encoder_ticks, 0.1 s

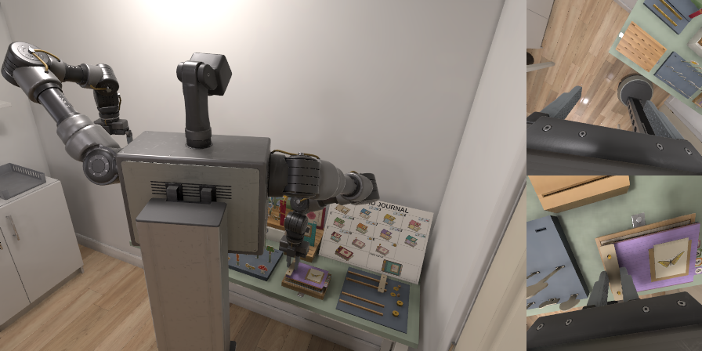R joints 59 43 -106 113 -62 -35 -6, 336 -277 865, 0 0 -100, -34 -94 0, 21. L joints -24 133 24 117 -65 31 142, 425 436 1292, 0 0 -100, 0 -100 0, 110. Torso joints 917. Base. Camera -719 -216 1797, 89 6 -45, 8 -100 3
2724,2537,838,3336,1338,1655,1984,21,1779,3559,2322,3377,1309,2400,3662,110,917,0,0,2048

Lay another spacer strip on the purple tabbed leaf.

2715,2536,837,3325,1350,1651,1971,15,1778,3560,2322,3376,1309,2401,3662,110,917,0,0,2048
